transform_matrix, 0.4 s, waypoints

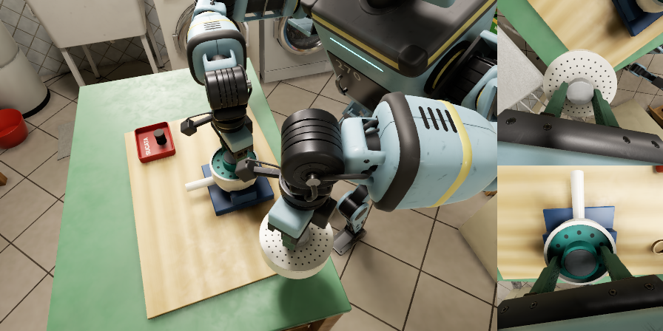R 538 12 955, 1 0 -100, -9 -100 0, 68. L 569 265 1046, 0 0 -100, -93 -36 0, 42. Base. Camera 752 424 1536, -32 -52 -80, -83 56 -4
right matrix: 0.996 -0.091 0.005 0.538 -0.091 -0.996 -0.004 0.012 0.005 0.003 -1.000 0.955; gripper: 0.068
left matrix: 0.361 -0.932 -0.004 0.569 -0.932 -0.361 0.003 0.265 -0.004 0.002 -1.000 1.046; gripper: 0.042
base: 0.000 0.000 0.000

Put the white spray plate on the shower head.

right matrix: 0.996 -0.088 0.005 0.538 -0.088 -0.996 -0.002 0.010 0.005 0.001 -1.000 0.974
left matrix: 0.354 -0.935 0.001 0.568 -0.935 -0.354 0.007 0.263 -0.006 -0.003 -1.000 1.047; gripper: 0.032
